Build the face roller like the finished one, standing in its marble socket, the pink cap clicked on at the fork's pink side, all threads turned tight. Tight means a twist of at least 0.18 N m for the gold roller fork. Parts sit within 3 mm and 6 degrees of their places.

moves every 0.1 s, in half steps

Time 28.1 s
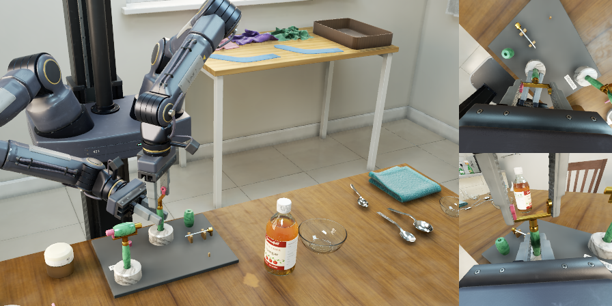C526 R466678522585526455453501412016e353627519 L464665523500600500459500409054e497568584

L500500503500624500500
L500500503501626498500
L499500502501624498500
L500500503501620498500
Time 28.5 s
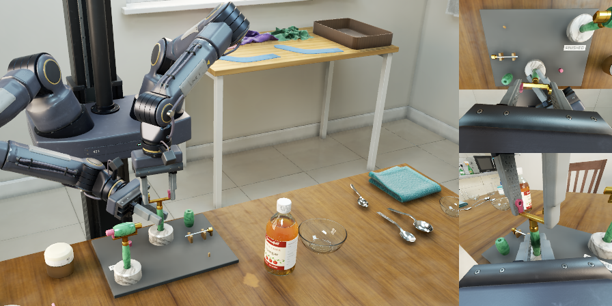C526 R466678522585526455453501412016e353627519 L464665523500600500403500474054e502573583

L500500503500604500500e521528496
L500500503500582500510
L500500503500544500509
hold
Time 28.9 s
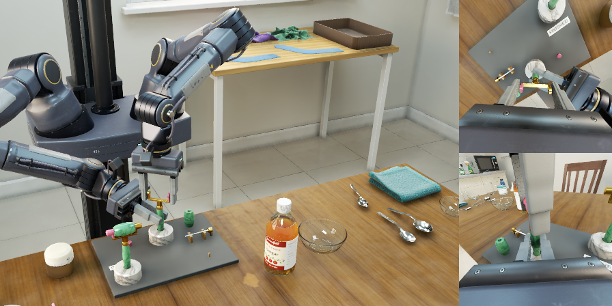C526 R466678522585526455453500412016e353627519 L464665524500600500403500522064e505577583

L499498502501502498500
L499498502500496500500
L499498502500472500500
L500498503500442500500
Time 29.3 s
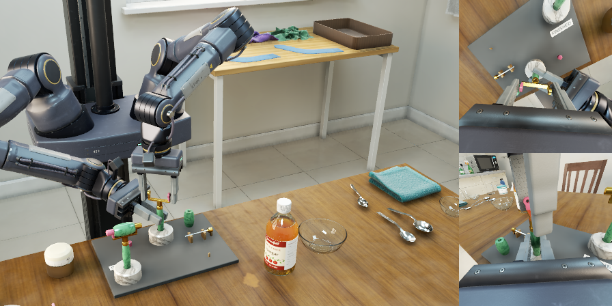C526 R466678522585526455453500412016e353627519 L464665523500600501400500509063e505576583

L499498502500412500500
L500498503498392499500
L502498501498380499500e480480500
L500498503500376500500
